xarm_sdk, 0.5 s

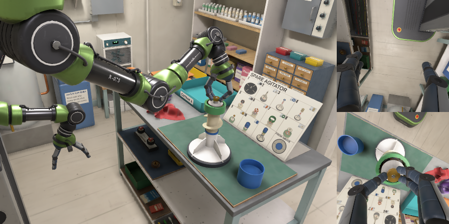R 704 -60 1158, -4 6 -100, -49 87 7, 18, tips 0 -19 144, 12 16 145, -12 17 146. L 152 221 844, 10 0 -99, -99 0 -10, 126, tips 0 75 145, 12 -74 147, -12 -74 147. Base. Camera 33 -791 1645, 45 74 -50, 86 -50 3
right.set_servo_cartesian([704.3, -60.4, 1158.2, 176.3, -0.2, -150.4])
right.set_gripper_position(124)
right.move_thumb(0.0, -19.1, 143.5)
right.move_index(11.5, 15.8, 145.4)
right.move_middle(-11.5, 17.1, 145.8)
left.set_servo_cartesian([152.0, 220.9, 843.6, -174.1, 0.0, -90.0])
left.set_gripper_position(850)
left.move_thumb(0.0, 75.2, 145.4)
left.move_index(11.5, -74.1, 146.5)
left.move_middle(-11.5, -74.1, 146.5)
base.move(0.0, 0.0, 0.0)

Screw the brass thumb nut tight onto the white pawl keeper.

right.set_servo_cartesian([705.1, -60.0, 1158.5, 176.2, -0.3, -151.9])
right.set_gripper_position(157)
right.move_thumb(0.0, -22.3, 143.8)
right.move_index(11.5, 18.8, 145.7)
right.move_middle(-11.5, 20.6, 146.1)
left.set_servo_cartesian([152.4, 220.9, 843.5, -174.2, 0.0, -90.0])
